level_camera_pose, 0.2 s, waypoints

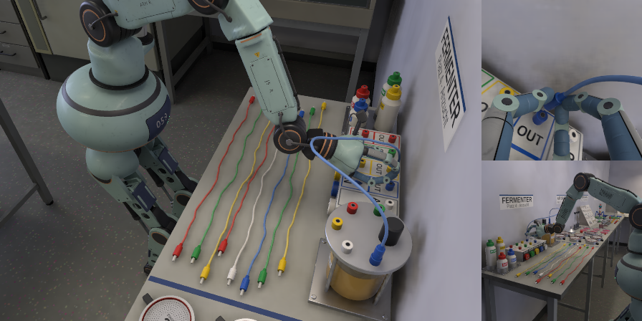R 342 622 618, 94 27 -21, -19 -10 -98, 7, tips 0 -19 146, 4 6 140, -7 4 143. Base. Camera 756, -1 69 72, 100 1 0
R586656404594527479481490402007t500500500i500500500m500500500 B500500500

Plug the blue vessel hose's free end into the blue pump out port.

R586656404594527479481491402000t501520490i486488488m517485485
